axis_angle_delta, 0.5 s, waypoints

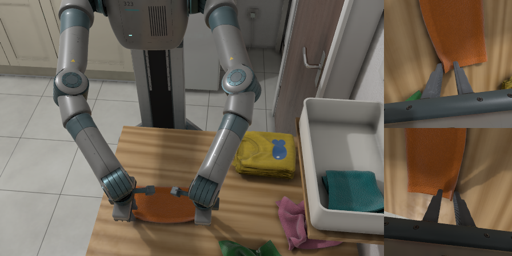R 716 -24 33, -22 2 -97, 97 -7 -23, 27. L 717 214 32, -28 1 -96, -96 7 28, 27. Base. Camera 1388 198 1184, -68 -2 -74, -2 100 -1

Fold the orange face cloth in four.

right position: 0.9 -0.9 4.5; rotation: -0.05 -1.00 0.01 7.4; gripper: 3.0
left position: 0.9 -0.6 4.6; rotation: -0.05 -0.89 0.46 12.2; gripper: 3.0
base: 0.0 0.0 0.0
